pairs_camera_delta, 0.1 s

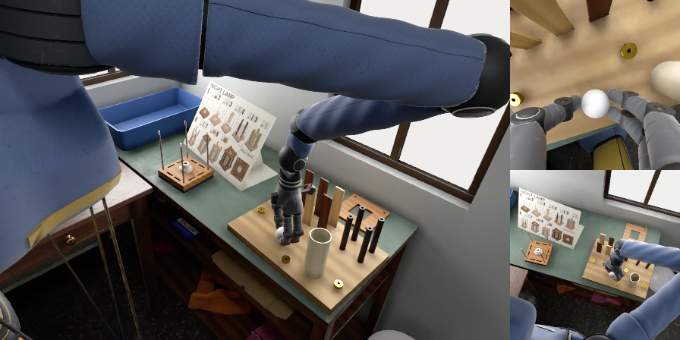R 86 186 1123, -5 82 56, 32 55 -77, 38, tips 0 -32 177, 15 28 178, -15 30 178. Camera 1611, 5 -83 -56

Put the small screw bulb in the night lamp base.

position x=+0 y=+0 z=+0 grip=-17 thumb thumb_x=+0 thumb_y=+9 thumb_z=-2 index index_x=+0 index_y=-3 index_z=-1 middle middle_x=+0 middle_y=-5 middle_z=-1
